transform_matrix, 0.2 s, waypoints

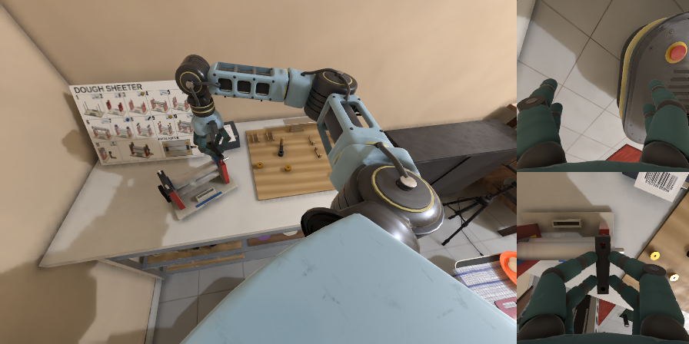R 495 -235 967, 0 0 -100, -13 -99 0, 12, tips 19 -14 130, 19 14 131, -19 14 130, -19 -14 130. L 93 290 374, 0 0 -100, 0 -100 0, 112, tips 19 66 131, 19 -66 131, -19 -66 131, -19 66 131. Base. Head -44 52. Camera 106 -53 1355, 44 -43 -78, -70 -72 0
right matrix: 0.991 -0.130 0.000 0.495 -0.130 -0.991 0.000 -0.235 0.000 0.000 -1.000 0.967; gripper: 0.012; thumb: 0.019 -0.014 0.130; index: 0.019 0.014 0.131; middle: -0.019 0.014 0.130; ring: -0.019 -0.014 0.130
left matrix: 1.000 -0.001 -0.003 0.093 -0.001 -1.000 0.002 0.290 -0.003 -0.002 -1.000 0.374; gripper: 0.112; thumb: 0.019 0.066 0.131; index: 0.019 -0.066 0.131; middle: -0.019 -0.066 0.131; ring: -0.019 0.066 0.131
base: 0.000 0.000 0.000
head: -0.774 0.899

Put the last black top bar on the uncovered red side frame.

right matrix: 0.991 -0.130 0.009 0.496 -0.130 -0.991 0.001 -0.236 0.009 -0.002 -1.000 0.963; gripper: 0.000; thumb: 0.019 -0.002 0.126; index: 0.019 -0.005 0.123; middle: -0.019 -0.004 0.123; ring: -0.019 0.004 0.123
